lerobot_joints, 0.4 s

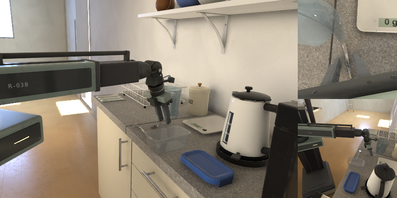R joints -61 152 0 -69 0, 416 673 26, 17 32 -93, 88 -48 0, 35. Torso joints 615. Camera 650 -329 393, -29 92 -26, 95 31 3
{"j1.pos": -61.4, "j2.pos": 152.1, "j3.pos": 0.1, "j4.pos": -68.5, "j5.pos": 0.1, "grip.pos": 32, "t1.pos": 614.9}

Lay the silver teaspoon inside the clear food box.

{"j1.pos": -61.4, "j2.pos": 152.3, "j3.pos": 0.1, "j4.pos": -68.5, "j5.pos": 0.1, "grip.pos": 32, "t1.pos": 603.7}
